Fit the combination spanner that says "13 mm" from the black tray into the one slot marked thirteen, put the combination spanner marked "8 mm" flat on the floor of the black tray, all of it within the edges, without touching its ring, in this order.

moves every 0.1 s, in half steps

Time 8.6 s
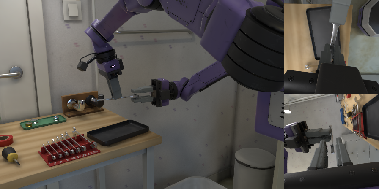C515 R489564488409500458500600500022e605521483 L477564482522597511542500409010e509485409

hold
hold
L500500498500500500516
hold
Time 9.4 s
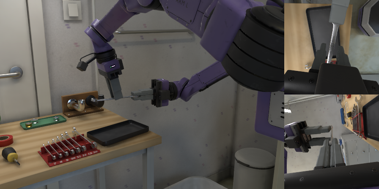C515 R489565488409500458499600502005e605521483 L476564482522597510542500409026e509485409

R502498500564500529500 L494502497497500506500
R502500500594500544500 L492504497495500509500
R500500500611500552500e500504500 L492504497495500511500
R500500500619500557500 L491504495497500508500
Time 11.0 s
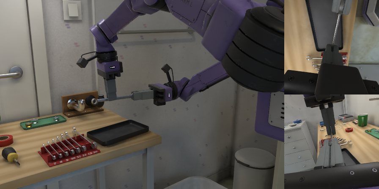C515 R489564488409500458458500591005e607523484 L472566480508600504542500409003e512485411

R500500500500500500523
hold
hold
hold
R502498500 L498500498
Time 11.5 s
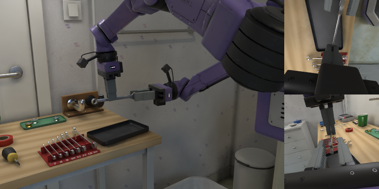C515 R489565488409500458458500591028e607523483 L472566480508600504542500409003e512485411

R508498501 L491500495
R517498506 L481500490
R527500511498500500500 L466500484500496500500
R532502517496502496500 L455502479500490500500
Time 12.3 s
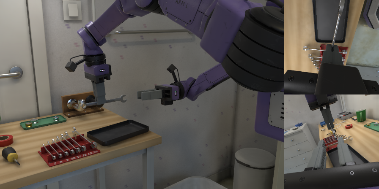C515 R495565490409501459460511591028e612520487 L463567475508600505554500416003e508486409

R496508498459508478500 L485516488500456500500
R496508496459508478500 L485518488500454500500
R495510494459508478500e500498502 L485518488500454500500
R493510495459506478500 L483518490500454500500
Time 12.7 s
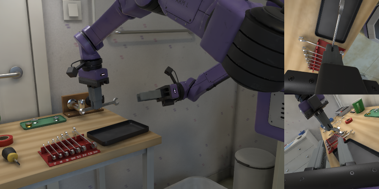C515 R495567490407503463468540586028e612518487 L460571473505600507577500436003e508486409

R494510497459506478500 L485518490500454500500
R494508497459508478500 L485518488500454500500e507504505
R494508497459508478500 L485518488500454500500
R496508496459508478500 L485516488500456500500
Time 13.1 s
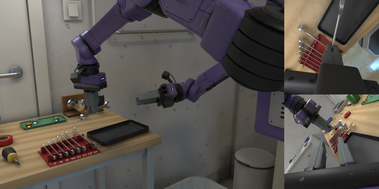C515 R494568490406507466477561576028e611517486 L457574471504600508590500456003e508487410

R496510496459506478500 L485518488500456500500
R496510496461506478500 L485518488500456500500
R493508495461508478500 L485520488500454500500
R495508494461508478500 L485518488500454500500
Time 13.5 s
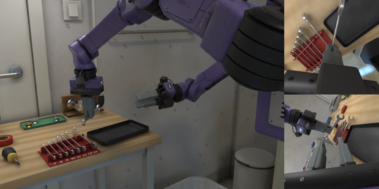C515 R492570489406511468490582556028e609515486 L454578469501600509599500486003e508488410

R496510496459508478500 L485518488500454500500
R496510496459508478500 L485516488500456500500
R495510494459506478500e487490495 L485518488500456500500
R495510494459506478500e489492495 L482518486500454500500
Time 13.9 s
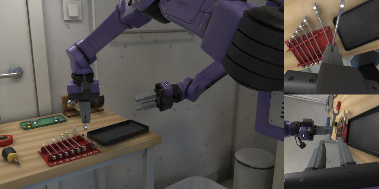C515 R492572488406515469502593537028e607513484 L452580467499600509600500510003e508490411

R495510494459506478500 L484518486500454500500
R496508496459508478500 L485518488500454500500
R495508494462508480500 L485518488500456500500
R496508496464508480500 L485520488500458500500
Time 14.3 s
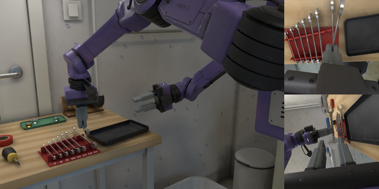C515 R491573487407519468516598513028e605511483 L449584465497600508593500537003e508492412

R495506494472504485500 L487522489500464502500
R498504498481504488500 L491526491500472502500e505518508
R500502498489502495500 L496526496500484500500e505520506
L500522498500492500500
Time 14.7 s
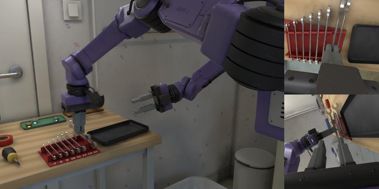C515 R490574487408522468525597495028e603510482 L447589463495600507582500557003e508495413

hold
R500498500 L500504500
hold
hold
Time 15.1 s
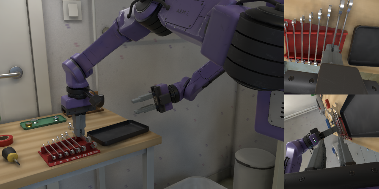C515 R490574487408522468525597495028e603510482 L447590463495600507582500558003e508496413

hold
L500500500
L500504500
L500506500
L500508500
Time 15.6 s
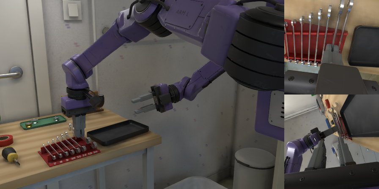C515 R490574487408522468525597495028e603510482 L447591463495600507582500557003e508497413

L500508500
L500510500
L500510500
L500510500
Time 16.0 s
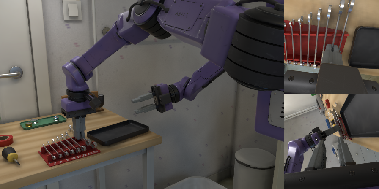C515 R490574487408522468525597495028e603510482 L446592463495600507582500557003e507498413

L502510500
L502512500
L500512500
L500512500
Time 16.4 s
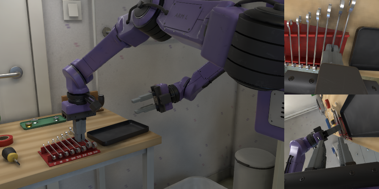C515 R490574487408522468525597495028e603510482 L447595463495600507582500557003e507499413

L500510500
L500510500
L500510498
hold
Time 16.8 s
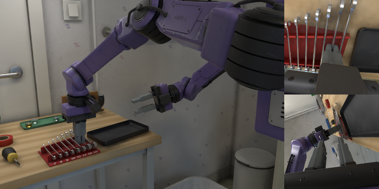C515 R490574487408522468525597495028e603510482 L447596463495600507582500557003e506501413

hold
hold
hold
L500500500
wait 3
L500500500500500500510
R500500500 L500500500500500500506
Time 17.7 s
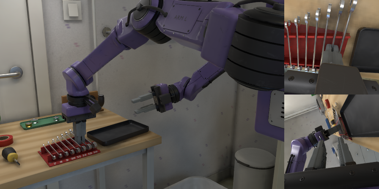C515 R490574487408522468525597495028e603510482 L447596463495600507582500557004e506501413

hold
L500500500
L500498500
L500494500
L500486498
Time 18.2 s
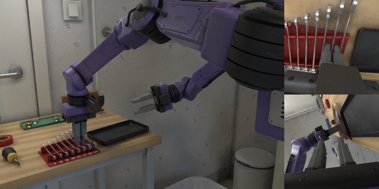C515 R490574487408522468525597495028e603510482 L446596463495600507582500557008e506500413

L500472498
L497462494
L488460487
L475472471
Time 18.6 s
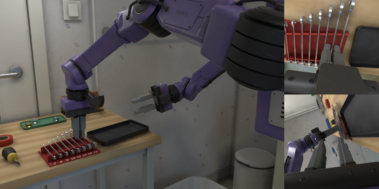C515 R490575487408522468525597495028e603510482 L446592463495600507582500557008e507496412

L456486451
L444498436
L440504430
L444504436
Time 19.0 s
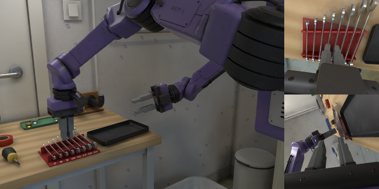C515 R490575487408522468525597495028e603510482 L439589454495600507582500557008e502494409

L458504450
L472502467
hold
L495500492
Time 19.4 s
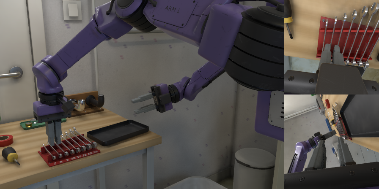C515 R490574487408522468525597495028e603510482 L431590446495600507582500557008e498494406

hold
hold
hold
L500504500
L500510500
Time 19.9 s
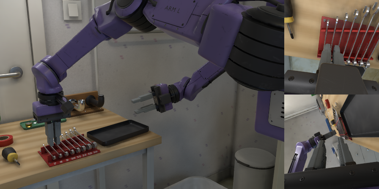C515 R490574487408522468525597495028e603510482 L431590445495600507582500557008e498494406

L500520500
L500526500
L500526500e501520506
L500524500
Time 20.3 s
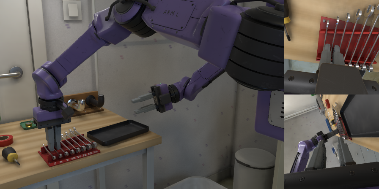C515 R490574487408522468525597495028e603510482 L431594445495600507582500557008e497497406

L500518500
L500514500
hold
hold
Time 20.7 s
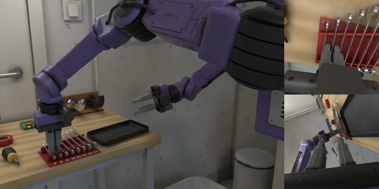C515 R490575487408522468525597495028e603510482 L431597445495600507582500557008e497499406

hold
L502498500500500500492
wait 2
L500500500
hold
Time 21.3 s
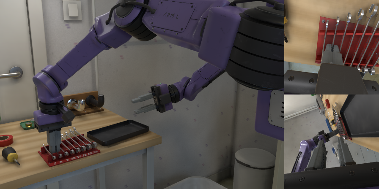C515 R490574487408522468525597495028e603510482 L431597445495600507582500557002e497499406

hold
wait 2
L500492500
L500484500
L502466502500502500500
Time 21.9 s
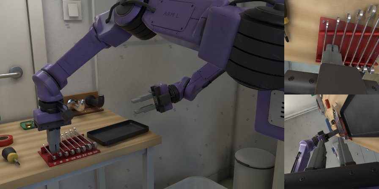C515 R490575487408522468525597495028e603510482 L431595445495600507582500557002e497498406

L509456505500504498500
L526452515502512496500
L546456529501520494500
L567466543503532490500
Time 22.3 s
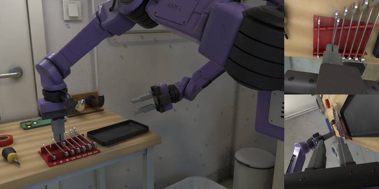C515 R490574487408522468525597495028e603510482 L436587448498600508586498551002e499492406

L583474555503538488500
L591480558502544486500
L593482560502544486500e528490515
L595482558502544484500
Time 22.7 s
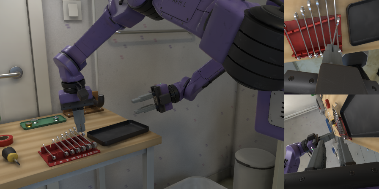C515 R490575487408522468525597495028e603510482 L452584458508599509596490527002e504488408

L595480560502544484500
L593480560504544483500
L593480560504544483500
L591482556504544485500
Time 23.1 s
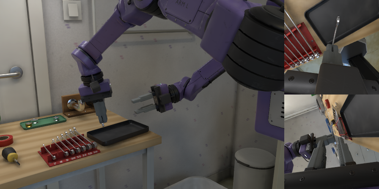C515 R490574487408522468525597495028e603510482 L466581468518598507598482504002e508488410

L584482553502540486500
L567486541503532490500
L548490529501522492500
L526494515502512496500
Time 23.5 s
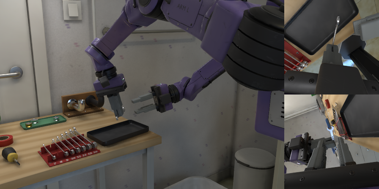C515 R490574487408522468525597495028e603510482 L479578476526596504595475482002e510490412

hold
hold
hold
R496502498498496500494
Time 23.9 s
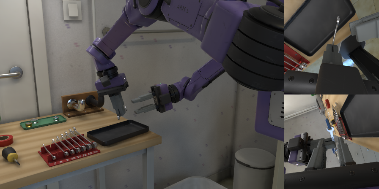C515 R490574487408522468525597495026e603510482 L480578476527596504595474481002e510490412

R489504495498492500500
R477508493496484500500
R469510489494480501500
R466512488494478501500
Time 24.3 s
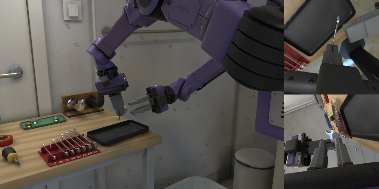C515 R486576486411521459525597495022e597515478 L480578476527596504595474481002e510490412

R472508485496482500500
R481504488
R489500493
R496500496500500500500
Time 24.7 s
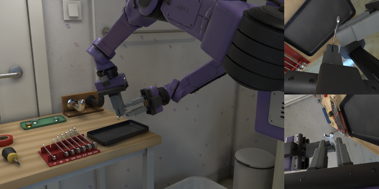C515 R483577484414520453525597495022e592523472 L480578476527596504595474481002e510490412

hold
hold
R500500500500500500478
hold
hold
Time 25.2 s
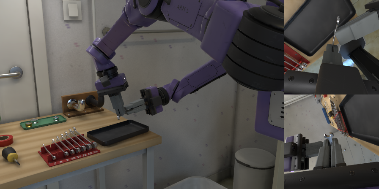C515 R483577484414520453526597495007e592523472 L480578476527596504595474481002e510490412

hold
L500500500500500500520
hold
hold
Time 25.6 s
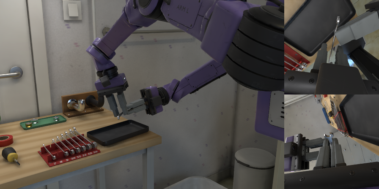C515 R483577484414520453526597495007e592523472 L480578476527596504595474481022e510490412

hold
R500500500 L500498500
R502504500 L498490498
R502508500498502498500 L494478497
R502514502493508493500 L485456490e503476492
R502514504487514487500 L478436480500500500540
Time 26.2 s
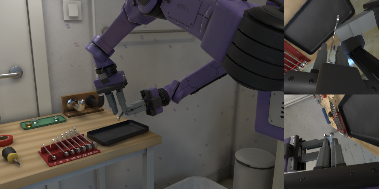C515 R483578484414520453526596494007e592523472 L479576476527596504595474481022e510488411

R503514506482520482500 L468422465500500500540
R503512508477524478500 L465422454500500500540
R501510510475526477500 L469436455500502500534
R501512510473526475500 L476454466
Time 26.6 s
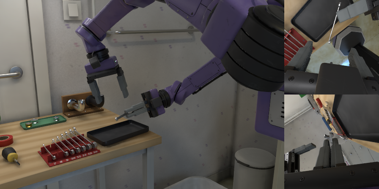C515 R483580485411526462536591477007e593518474 L473562469527596504595475481094e509479406

R501512510473526475500 L488476481
R501512512473526475500
R501512510475528475500 L500498498
R501512508475528473500e498472500
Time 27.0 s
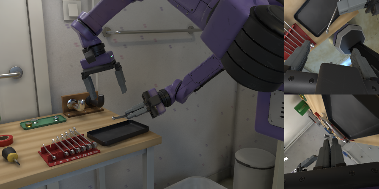C515 R484583487410534472543579457007e593513475 L472559467527596504595474480094e509477405

R501510508475528473500
R503510508473526475500
R503510508473526475500
R503514508473526475500
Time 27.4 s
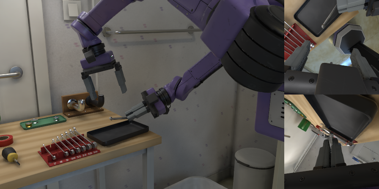C515 R484584488412543480546566440007e593508474 L472559467527596504595474480094e509477405

R503512508475526475500
R503512508475528475500
R503510506475528475500
R505512506473526473500
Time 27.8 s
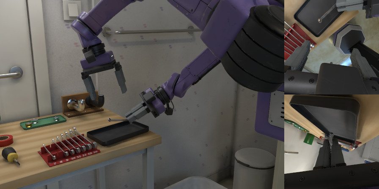C515 R484587490417554487542545422007e589504469 L472559467527596504595474480094e509477405

R505512508475526473500e474488469
R505512506475526475500e479492472
R505512506475528475500e479496472
R507512505473528475500e477502472
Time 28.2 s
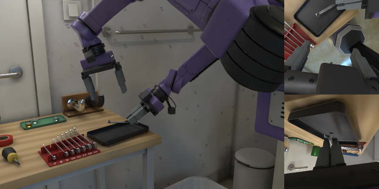C515 R485589491425565490535526410007e585502464 L472559467527596504595474480094e509477405

R505512506473528475500e479508474
R505512506473526475500e481514474
R504518504477524478500e486518479
R504522504482520482500e491524489
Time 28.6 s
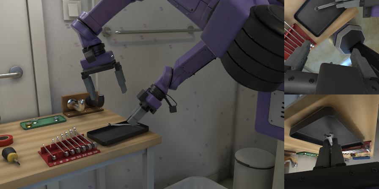C515 R486591492434574490522507403007e581504460 L472559467527596504595474480094e509477405

R502528502488514487500e496530498
R502530502493508493500e496532500
R502526500
R500518500
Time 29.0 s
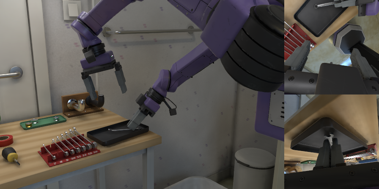C515 R487596492437577490516500401007e581509459 L472559467527596504595474480094e509477405

hold
hold
hold
R502500500500500500510
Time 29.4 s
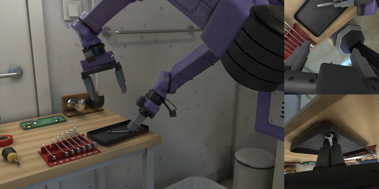C515 R486597492437577490516500401007e581510459 L472559467527596504595474480094e509477405

R502500500500500500509
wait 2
R500498500
R500490500
R500478498
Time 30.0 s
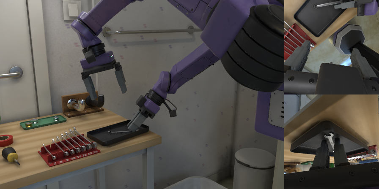C515 R487597492437577490516500401016e581510459 L472559467527596504595474480094e509477405

R504460498e507460507
R509442495e513438509
R521422494
R535412490500500500540
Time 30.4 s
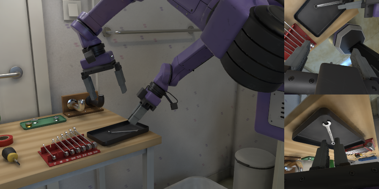C515 R488588492437577490516500401016e582500460 L472559467527596504595474480094e508477405

R549408484500498500540
R552412482500498500540
R544428483498498500538
R533450488498500498500
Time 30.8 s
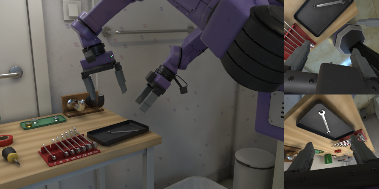C515 R495575489437577491516501401081e588481458 L472559467527596504595474480094e508477405

R517474494
Re508488501
R502498500
hold
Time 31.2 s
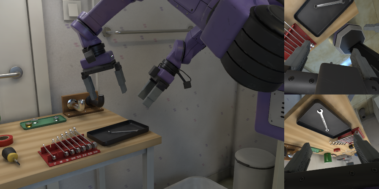C515 R498570488437577490516500401093e590477458 L472559467527596504595474480094e508477405

hold
hold
hold
hold
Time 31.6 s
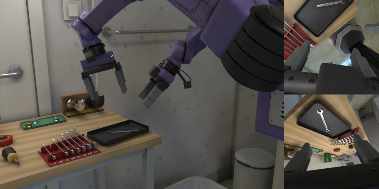C515 R498570488437577490516500401093e590477458 L472559467527596504595474480094e509477405

hold
hold
hold
hold
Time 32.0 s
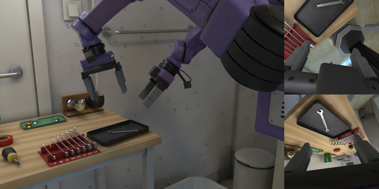C515 R498570488437577490516500401093e590477458 L472559467527596504595474480094e509477405

done
